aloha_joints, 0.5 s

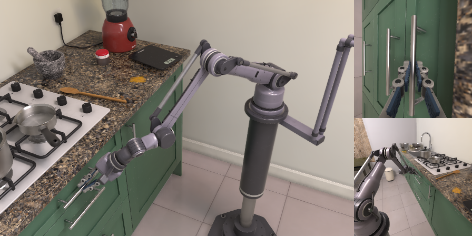R joints 5 64 138 -29 48 -31, 722 -151 43, 63 -42 -65, 32 -62 71, 11. Camera 980 680 929, -49 -63 -60, -79 62 0
[0.091, 1.114, 2.402, -0.504, 0.838, -0.534, 0.11]

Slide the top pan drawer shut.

[0.089, 1.109, 2.407, -0.505, 0.839, -0.532, 0.33]
